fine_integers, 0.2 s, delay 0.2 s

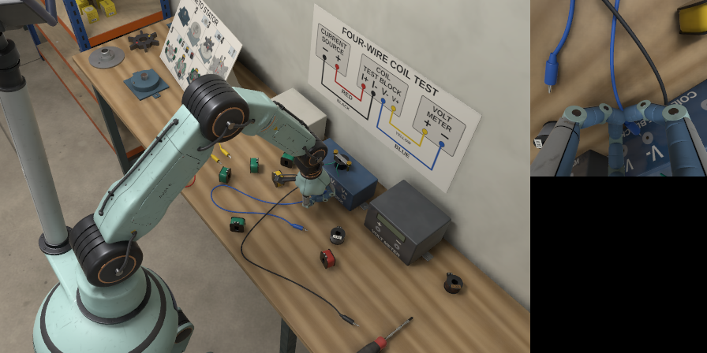R 540 -31 33, 18 0 -98, 92 35 16, 0, tips 0 1 131, 9 9 133, -10 1 132. Base. Camera -86 -629 1173, 38 51 -77, 80 -60 0
54012,-3134,3326,17020,24580,1458,0,0,115,13140,860,930,13303,-971,100,13178,0,0,0

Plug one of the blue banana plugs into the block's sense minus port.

54686,-3226,3368,15331,25061,1851,228,0,1178,12230,-707,-386,11856,699,-418,11896,14,0,0
